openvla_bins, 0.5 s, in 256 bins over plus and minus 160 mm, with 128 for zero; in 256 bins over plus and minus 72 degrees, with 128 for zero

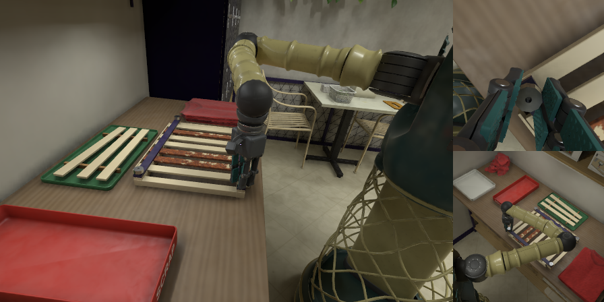R 45 76 674, -9 86 50, -58 -45 68, 24. Base. Camera 457, 8 -87 -49

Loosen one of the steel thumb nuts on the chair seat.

128 128 128 136 44 80 47 128 128 128
